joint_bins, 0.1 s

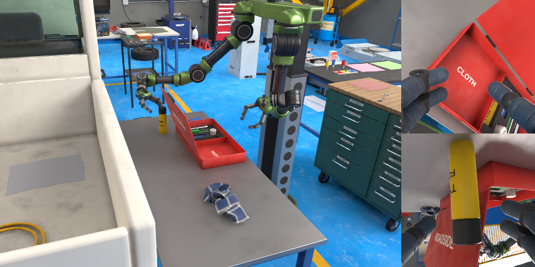R joints 15 40 50 67 -86 160, 658 -176 952, -36 77 -52, -90 -43 -2, 67, tips 0 -42 145, 12 42 147, -12 41 147. L joints 66 -14 140 88 -108 98, 361 358 1042, 68 -15 -72, 40 -74 54, 41, tips 0 30 145, 12 -29 147, -12 -29 146. Torso joints 625. Base. Camera 1187 1628 1703, -37 -82 -44, -91 41 2

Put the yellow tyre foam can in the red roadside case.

128 128 128 128 128 128 136 128 128 128 128 128 128 128 128 128 128 128 128 128 128 128 84 128 128 128 128 128 128 128 128 128 128 128 128 128
